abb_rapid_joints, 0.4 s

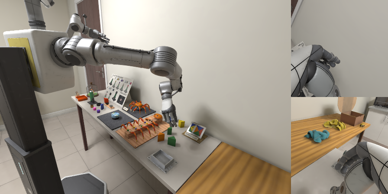R joints 41 81 -70 85 -107 101 20, 385 -625 150, 3 -45 -89, -100 -8 0, 39, tips 14 23 134, 26 78 135, 7 78 135, -11 43 72. L joints 69 53 -18 126 -123 90 -40, 573 70 633, 46 -84 -29, -79 -53 31, 104, tips 9 10 133, 25 -112 135, 6 -113 135, -11 -113 131. Torso joints 859. Base. Camera -318 -827 570, 81 47 -35, 51 -86 2
T_ROB_R: MoveAbsJ [41.1,81.5,-69.5,84.6,-106.6,101.0,19.7], vmax, fine, tool0;
T_ROB_R: g_MoveTo 38.7;
T_ROB_R: Set_thumb [14.1,23.2,134.0];
T_ROB_R: Set_index [25.7,78.3,135.3];
T_ROB_R: Set_middle [6.6,78.0,135.1];
T_ROB_R: Set_ring [-10.8,43.3,71.6];
T_ROB_L: MoveAbsJ [68.7,53.3,-18.3,125.6,-123.1,90.3,-39.6], vmax, fine, tool0;
T_ROB_L: g_MoveTo 103.7;
T_ROB_L: Set_thumb [8.8,9.9,133.1];
T_ROB_L: Set_index [24.9,-112.5,134.8];
T_ROB_L: Set_middle [6.5,-112.5,135.3];
T_ROB_L: Set_ring [-11.4,-113.1,131.3];
Set_torso [859.5];
Set_base [0.0,0.0,0.0];

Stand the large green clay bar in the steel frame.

T_ROB_R: MoveAbsJ [39.1,78.2,-70.4,81.7,-108.2,98.2,20.3], vmax, fine, tool0;
T_ROB_R: Set_thumb [14.4,23.1,134.0];
T_ROB_R: Set_index [25.6,78.6,135.9];
T_ROB_R: Set_ring [-10.8,43.4,72.3];
T_ROB_L: MoveAbsJ [68.7,53.2,-18.3,125.5,-123.1,90.3,-39.7], vmax, fine, tool0;
Set_base [-0.2,-0.1,0.0];
